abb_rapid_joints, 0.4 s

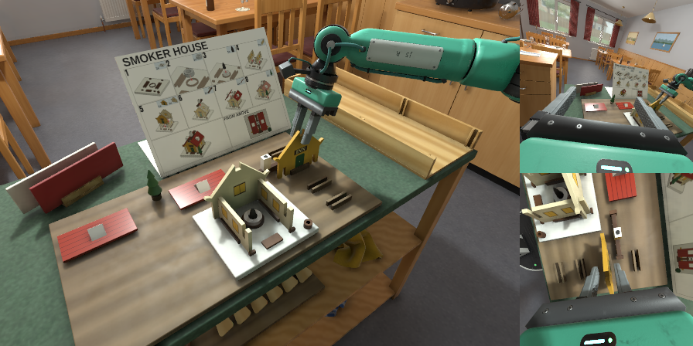R joints 72 67 -71 93 -83 81 -52, 600 -408 116, 7 30 -95, 97 -24 0, 29. L joints 21 72 -18 143 33 -30 -127, 513 218 318, 82 -57 -7, -57 -82 8, 110. Torso joints 579. Base. Camera 254 121 525, 51 -57 -64, -75 -66 -1
T_ROB_R: MoveAbsJ [72.1,66.8,-71.1,93.5,-83.0,81.3,-51.8], vmax, fine, tool0;
T_ROB_R: g_MoveTo 28.5;
T_ROB_L: MoveAbsJ [21.0,72.1,-17.5,142.9,32.5,-30.0,-127.4], vmax, fine, tool0;
T_ROB_L: g_MoveTo 110.0;
Set_torso [578.6];
Set_base [0.0,0.0,0.0];

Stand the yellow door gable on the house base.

T_ROB_R: MoveAbsJ [71.4,66.6,-71.3,93.5,-83.4,80.5,-51.7], vmax, fine, tool0;
